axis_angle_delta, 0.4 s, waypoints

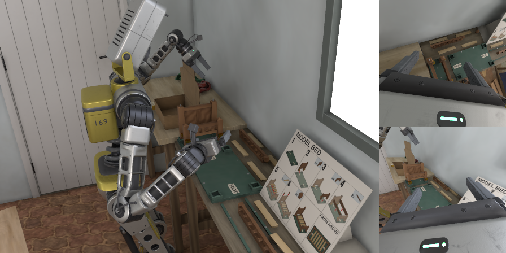R 284 -279 310, 62 78 -10, 75 -55 36, 110. L 439 296 350, 56 -32 -77, -50 -87 0, 110. Base. Camera -58 -1397 933, 21 87 -44, 96 -26 -6

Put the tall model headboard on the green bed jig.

right position: 0.0 -0.1 0.0; rotation: 0.49 0.14 -0.86 0.1
left position: 0.1 -0.1 0.0; rotation: 0.68 0.72 0.16 0.1
base: 0.8 0.0 10.0
